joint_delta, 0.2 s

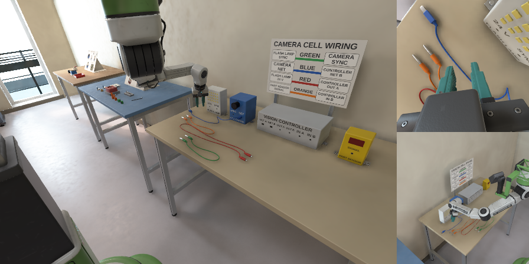R joints -69 68 85 66 -55 -78 -55, 841 346 96, 12 22 -97, 83 -55 -2, 28. Torso joints 557. Base. Camera 47 -557 595, 55 66 -51, 73 -68 -8

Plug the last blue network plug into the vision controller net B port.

R506498492455535530435500 T499 B500500500
